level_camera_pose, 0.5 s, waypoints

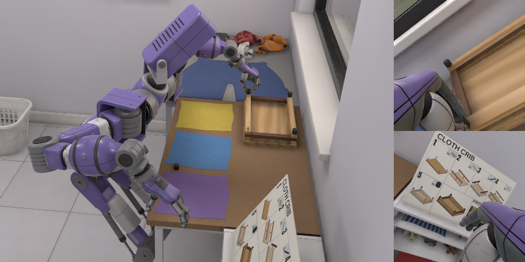R -52 1005 1136, 0 100 0, 94 0 -33, 96, tips 15 -12 123, 21 106 124, 4 106 125, -13 107 122. L 288 1117 2156, -1 100 0, -100 -1 1, 11, tips 14 -31 124, 19 -56 124, 6 -59 125, -10 -43 56. Base. Camera 1209, 2 53 85, 100 -3 0
R487751534500600500594500467096t500500500i500500500m500500500r500500500 L572779789499600500400499501011t500500500i500500500m500500500r500500500 B500500500

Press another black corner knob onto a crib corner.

L572779790500600500400500501000t500499500i500500501m500501500
